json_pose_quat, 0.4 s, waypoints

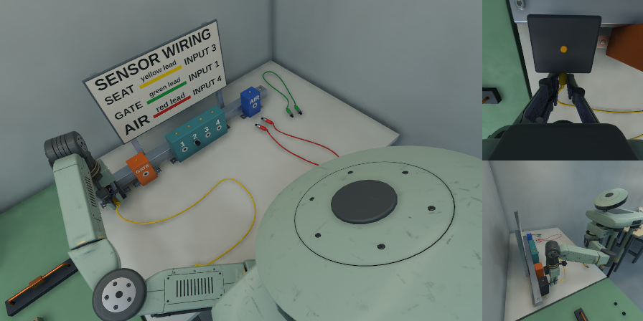R 723 253 64, -1 0 -100, 2 -100 0, 14. Base. Camera 113 155 771, 52 -32 -79, -62 -78 -9
{"arm": {"position": [0.723, 0.253, 0.064], "rotation": [0.001, 1.000, 0.010, -0.003], "gripper": 0.014}, "base": [0.000, 0.000, 0.000]}

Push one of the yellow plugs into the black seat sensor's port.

{"arm": {"position": [0.734, 0.254, 0.064], "rotation": [0.000, 1.000, 0.011, 0.000], "gripper": 0.000}}
